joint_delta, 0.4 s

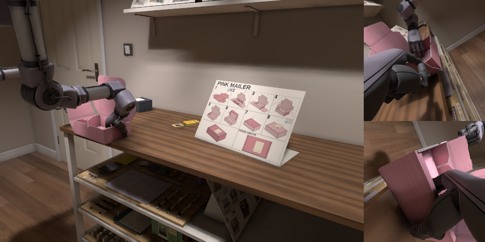R joints 2 -9 88 35 -73 -114, 449 -92 821, 45 8 -89, -15 99 1, 58, tips 15 10 124, 24 83 125, 5 83 125, -14 83 122, -36 84 109. L joints -4 25 99 77 -82 -80, 375 246 886, 6 -27 -96, -15 95 -27, 0, tips 33 -78 94, 26 -110 122, 5 -40 64, -11 -38 59, -27 -36 54. Torso joints 673. Base. Camera -316 -928 1217, 81 51 -29, 54 -84 2

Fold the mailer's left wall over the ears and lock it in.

R497498496492501496501t500500500i500501500m500500500r500499500l500500500 L513392581373425576500t500500500i500497498m500500500r500500500l500500500 B500500500
